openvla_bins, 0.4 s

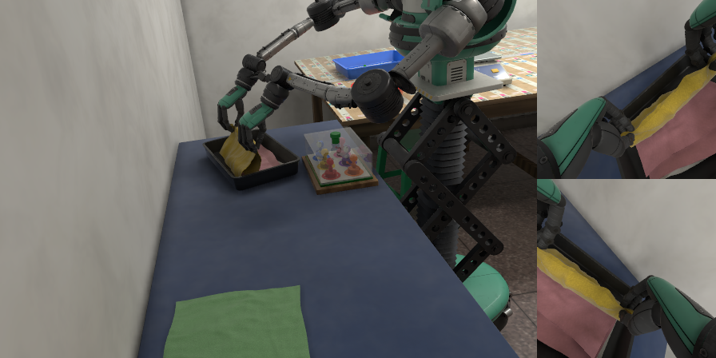R -117 -172 1528, 9 91 40, -89 25 -38, 1, tips 16 41 122, 21 56 124, 4 57 124, -12 54 121, -27 56 109. L -44 -99 1356, 8 88 48, 97 -19 17, 1, tips 15 -38 123, 21 -52 125, 4 -55 124, -13 -49 122, -28 -51 109. Base. Camera 608, -11 -89 -44

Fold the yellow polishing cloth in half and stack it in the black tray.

149 141 143 128 128 128 0 128 128 128 128 128 128 128 128 128 128 128 128 128 128 128 149 142 143 128 128 128 0 128 128 128 128 128 128 128 128 128 128 128 128 128 128 128 128 128 128
